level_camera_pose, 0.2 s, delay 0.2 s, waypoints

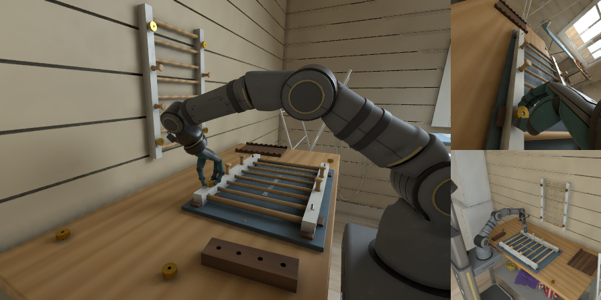R -47 251 612, -6 100 -4, 86 7 51, 18, tips 11 22 104, 21 51 104, 6 54 105. Base. Camera 309, 0 24 97, 100 0 0
R488563403494600496586507551018t500500500i500500500m500500500 B500500500

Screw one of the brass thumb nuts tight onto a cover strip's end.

R488563403494600497588507547002t510523491i497488495m499487495
